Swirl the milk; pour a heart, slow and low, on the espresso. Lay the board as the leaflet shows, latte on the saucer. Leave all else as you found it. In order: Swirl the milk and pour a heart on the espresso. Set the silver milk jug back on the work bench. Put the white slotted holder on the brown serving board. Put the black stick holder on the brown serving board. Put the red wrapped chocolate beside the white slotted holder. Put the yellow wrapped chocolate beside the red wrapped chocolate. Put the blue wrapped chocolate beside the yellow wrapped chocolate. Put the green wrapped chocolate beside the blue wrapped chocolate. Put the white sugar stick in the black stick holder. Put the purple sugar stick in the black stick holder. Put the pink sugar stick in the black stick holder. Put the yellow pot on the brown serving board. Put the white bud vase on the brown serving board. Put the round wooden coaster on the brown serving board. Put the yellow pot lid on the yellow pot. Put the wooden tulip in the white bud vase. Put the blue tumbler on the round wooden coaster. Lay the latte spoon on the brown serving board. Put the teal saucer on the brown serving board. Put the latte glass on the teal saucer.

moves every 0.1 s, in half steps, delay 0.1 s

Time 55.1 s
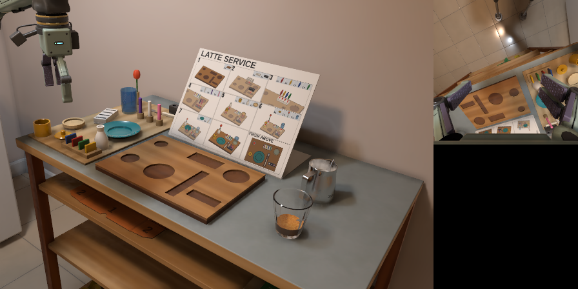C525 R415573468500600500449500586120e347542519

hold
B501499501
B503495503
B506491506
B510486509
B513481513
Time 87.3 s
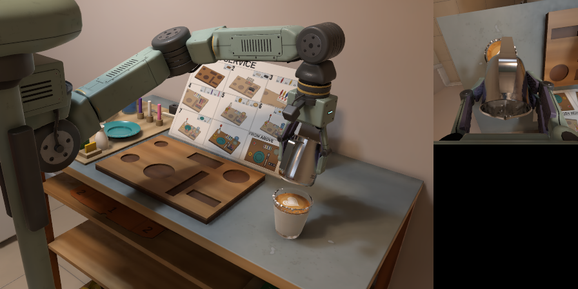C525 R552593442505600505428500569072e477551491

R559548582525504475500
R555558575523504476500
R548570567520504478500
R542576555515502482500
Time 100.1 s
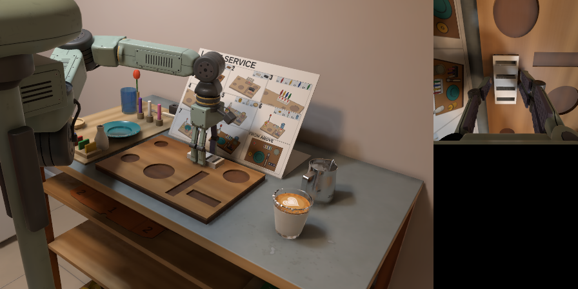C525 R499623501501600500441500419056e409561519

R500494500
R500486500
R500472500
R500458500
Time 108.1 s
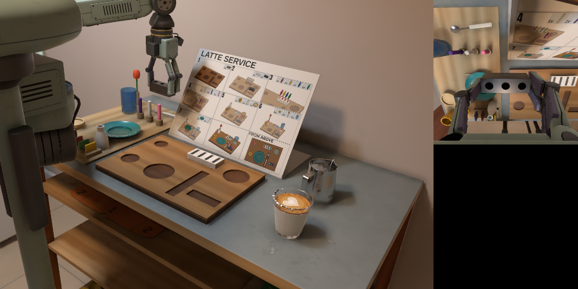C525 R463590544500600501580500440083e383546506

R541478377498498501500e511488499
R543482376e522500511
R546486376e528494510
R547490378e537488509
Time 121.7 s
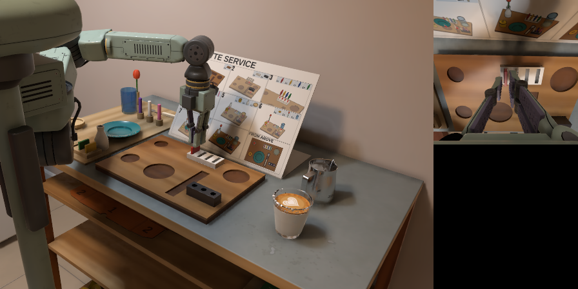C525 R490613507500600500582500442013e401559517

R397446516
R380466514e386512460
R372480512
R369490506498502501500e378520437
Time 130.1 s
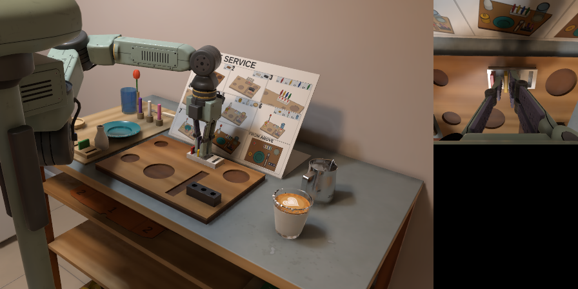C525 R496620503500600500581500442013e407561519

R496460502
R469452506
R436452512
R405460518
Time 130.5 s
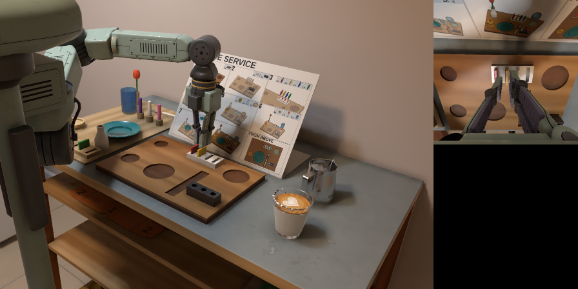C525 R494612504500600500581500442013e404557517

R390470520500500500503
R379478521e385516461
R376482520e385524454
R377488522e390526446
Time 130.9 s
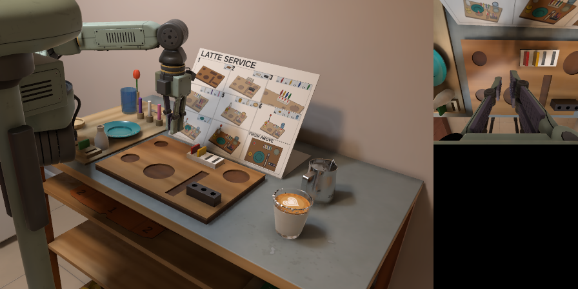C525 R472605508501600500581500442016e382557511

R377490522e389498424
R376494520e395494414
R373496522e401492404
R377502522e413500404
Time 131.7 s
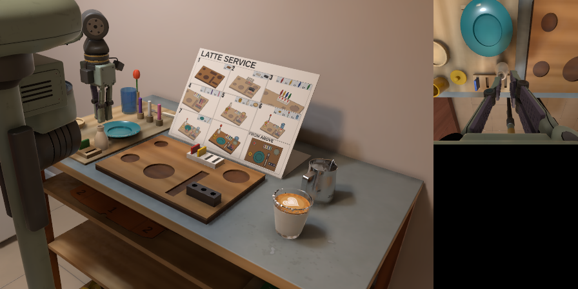C525 R420604517501600500581499442016e341561475

R404540516e468504426
R433538512501502502500e481502449
R463530507e489512476
R487516505
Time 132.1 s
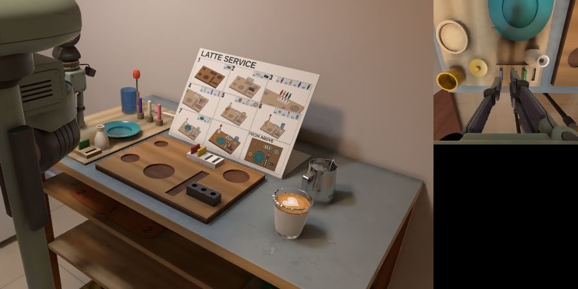C525 R401611520501600500581499441016e334562460

R496506502
hold
hold
R500506500
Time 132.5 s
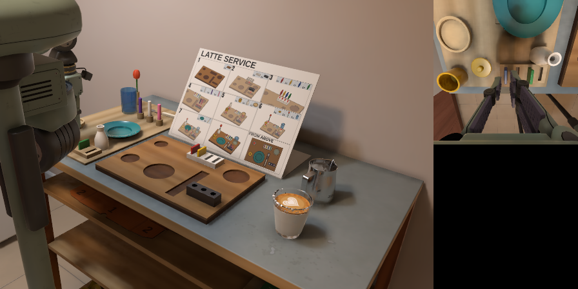C525 R399613520500600500581500441016e334564459

R499516498
R498532496
R500540496498498501500
R501538497
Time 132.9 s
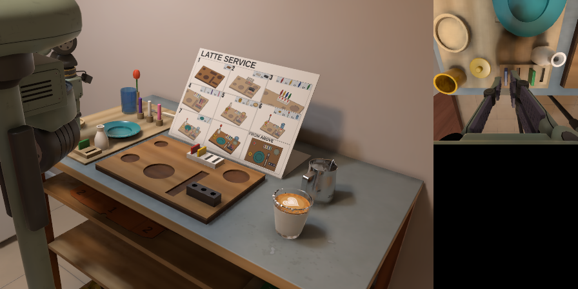C525 R399617520500600500581500441016e333565459

R500524500
R500512500
R500504500
hold
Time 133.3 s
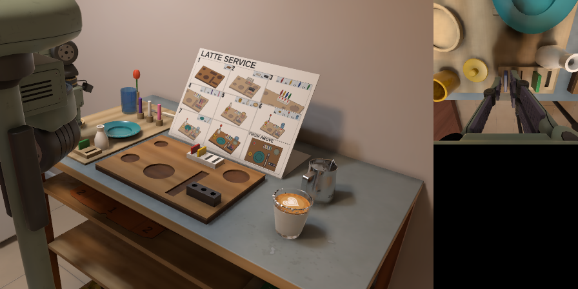C525 R399622520500600500581500442016e333568459

R500500500
R500500500500500500490
hold
hold
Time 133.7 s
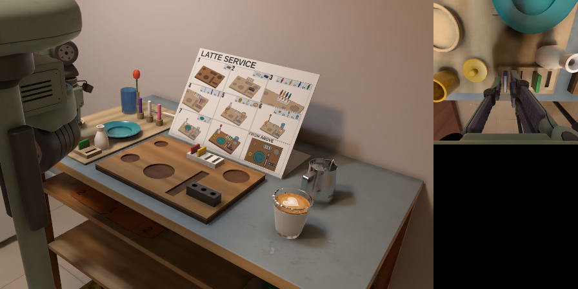C525 R399622520500600500581500442016e333568459

hold
hold
hold
R500498500
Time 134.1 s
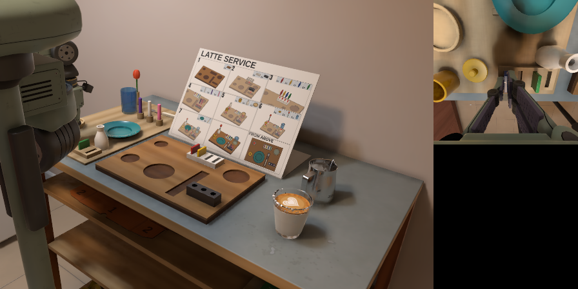C525 R399622520500600500581500442006e333568459

R500490500
R500480500
R500464500
R503448501
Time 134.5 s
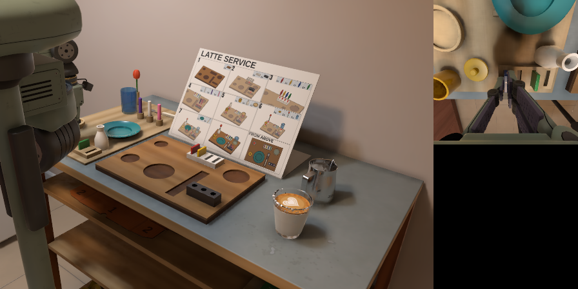C525 R399620520500600500581500442006e333567459

R520434496
R543426490502500499500
R574432484
R599442482503500496500
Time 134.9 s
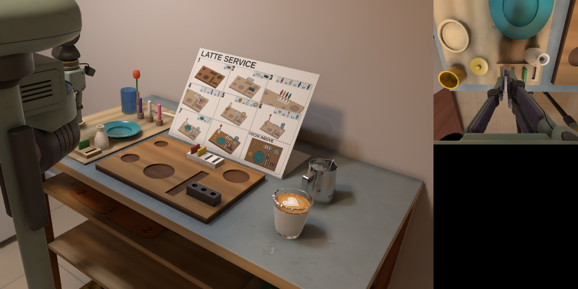C525 R403608519500600500581500442006e335560461

R616456479
R620468477503500496500
R621476474505500497500e560480583
R623484475504500495500e565496592
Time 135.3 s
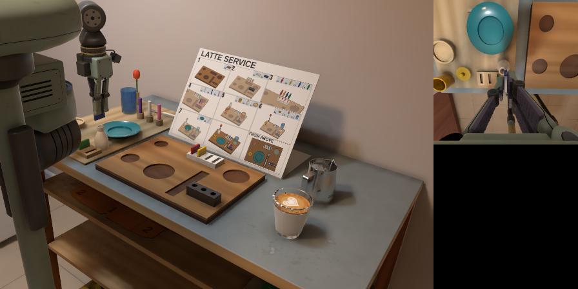C525 R425598515501600502581500442006e345549473

R626490476504500495500e576506600
R624496477504500495500e587510600
R623502475504500495500e597508593
R626508476504500495500e607508587
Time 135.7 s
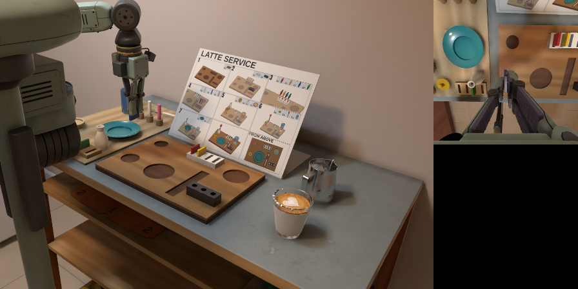C525 R451595510503600506581501442006e361549493

R623514475504500495500e612508575
R620520477504500495500e612506562
R620530477504500495500e617522559
R614542478504500495500e613524547
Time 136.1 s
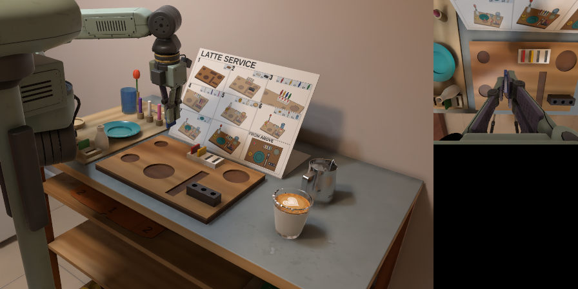C525 R477597504505600508581501442006e384550509

R600556482504500495500e598520533
R581564485
R552558490
R526542497
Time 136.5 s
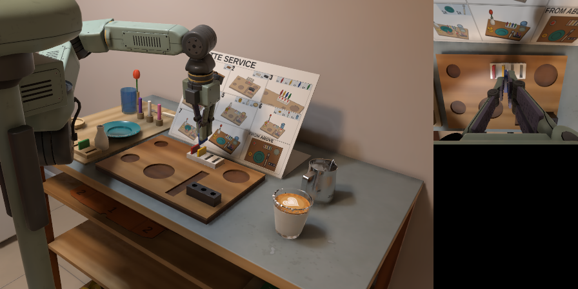C525 R498608500507599511581501442006e406554516

R505522502
R501508502
hold
hold
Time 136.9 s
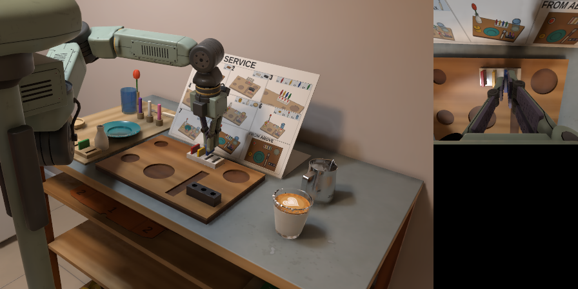C525 R501614499508599511581500442006e409556517

R498502501
R497504499
R499504498
R499504498502498499500
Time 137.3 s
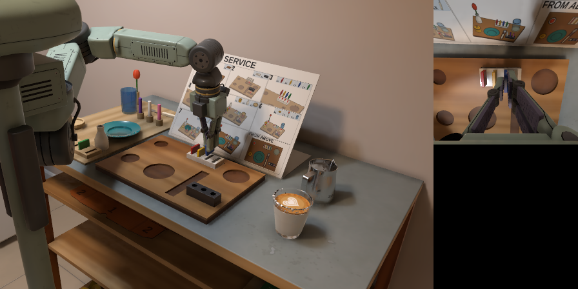C525 R501614499508599511581500442006e409556517

R499508498
R496512497
R496512497
R498512496498500501500
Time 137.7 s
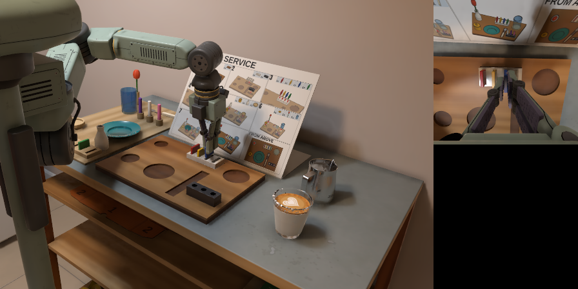C525 R500616499508599512582500442006e409556518

R499510498495500503500
R503510501489500506500
R506512506485500510500
R506516506483502511500
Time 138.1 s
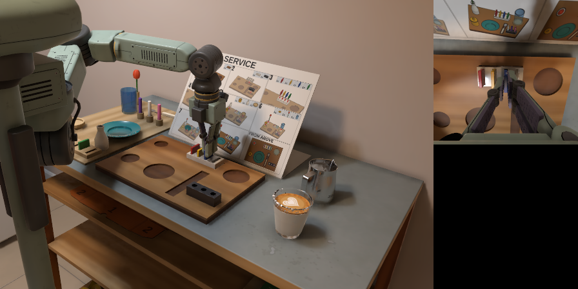C525 R500618499506599508582500442006e409558518

R503512505489500509500
R501506502
hold
hold
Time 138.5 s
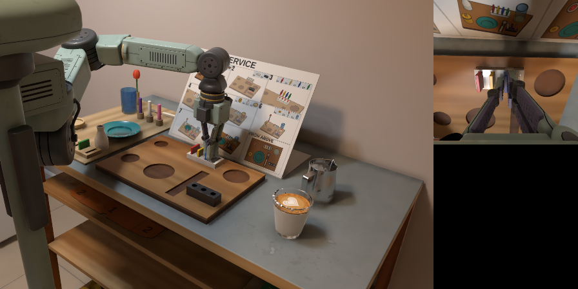C525 R501620500500600500582500442006e413560519

R498500501500500500507
hold
R500500500
hold
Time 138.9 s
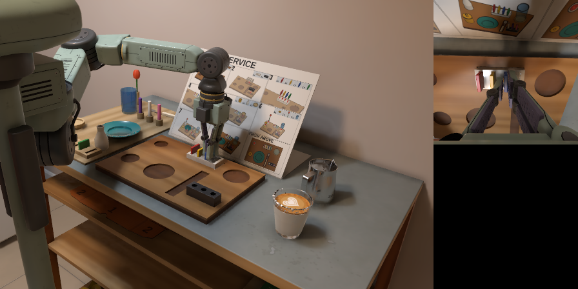C525 R501620500500600500582500442011e412560519

hold
R500494500
R500484500
R500470500
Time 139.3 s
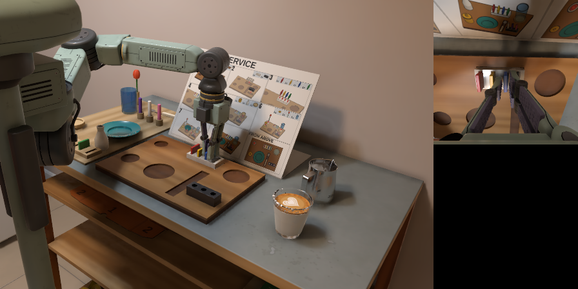C525 R501620500500600500582500442013e412560519

R496458500
R475446505
R449438507
R419442511
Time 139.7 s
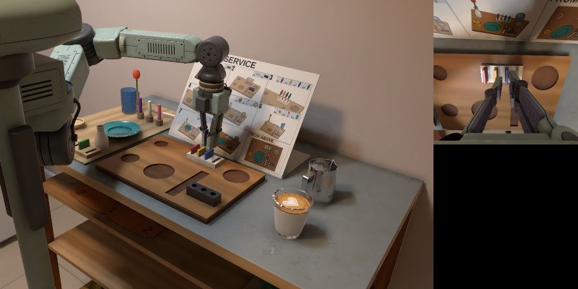C525 R499612500500600500582500442013e410556518

R398450513500502500503
R387464515e389508472
R381472516e388518466
R376480516e385524458
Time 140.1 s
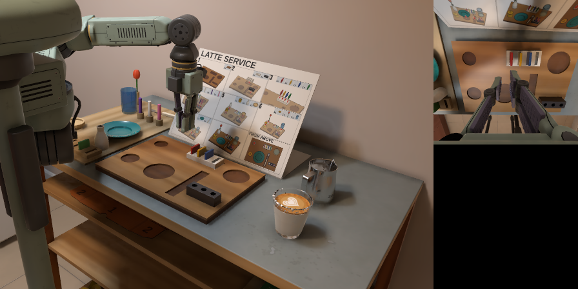C525 R480601503501600501581499442016e390554513

R378484515e385506440
R376490516e388498425
R379496517e394506419
R379504517e399504407
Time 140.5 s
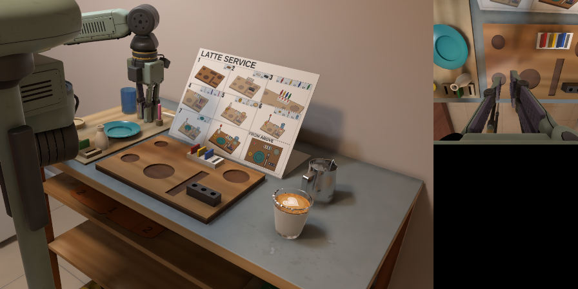C525 R454597506501600501581499442016e366557501

R376512516e403496391
R381524516e416506393
R385536515499500503500e429510396
R400552514e444512407
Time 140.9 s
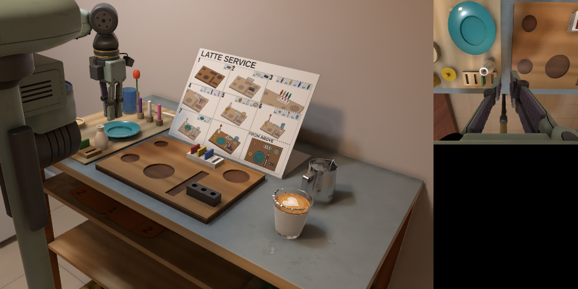C525 R429599509501600501581500442016e345558480

R421560510e460524431
R451554506
R477540504
R494520501
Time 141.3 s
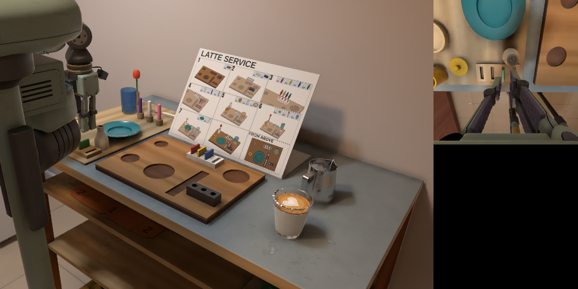C525 R412611511501600500581500442016e336563465

hold
R500500500
hold
R500500500500502500500
